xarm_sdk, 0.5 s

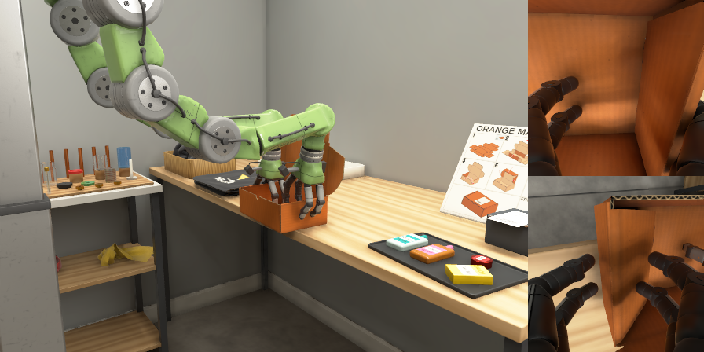R 558 -99 878, 1 27 -96, 5 96 27, 57, tips 18 -30 147, 18 43 148, -18 31 146, -18 -30 146. L 581 88 842, 1 8 -100, 5 100 8, 80, tips 18 47 147, 18 -48 147, -18 -48 147, -18 48 146. Base. Camera -162 -1004 1211, 54 82 -21, 83 -55 -1
right.set_servo_cartesian([558.4, -99.3, 877.9, 164.5, 0.0, 177.0])
right.set_gripper_position(384)
right.move_thumb(18.2, -29.9, 146.8)
right.move_index(18.4, 43.0, 148.0)
right.move_middle(-18.4, 30.7, 146.3)
right.move_ring(-18.4, -29.7, 146.4)
left.set_servo_cartesian([581.0, 87.8, 841.5, 175.4, 0.3, 176.8])
left.set_gripper_position(537)
left.move_thumb(18.2, 47.4, 147.0)
left.move_index(18.4, -48.3, 146.6)
left.move_middle(-18.4, -48.0, 146.8)
left.move_ring(-18.4, 47.6, 146.4)
base.move(0.0, 0.0, 0.0)

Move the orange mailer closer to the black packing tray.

right.set_servo_cartesian([559.4, -100.4, 857.4, 164.7, -0.1, 176.9])
right.move_thumb(18.1, -29.7, 146.8)
right.move_index(18.4, 43.1, 148.0)
right.move_middle(-18.4, 22.8, 145.9)
right.move_ring(-18.4, -30.1, 146.7)
left.set_servo_cartesian([578.3, 88.5, 831.1, 174.1, -0.2, 176.9])
left.set_gripper_position(531)
left.move_thumb(18.1, 47.4, 146.0)
left.move_index(18.4, -47.3, 148.4)
left.move_middle(-18.4, -47.9, 147.4)
left.move_ring(-18.4, 45.0, 147.3)
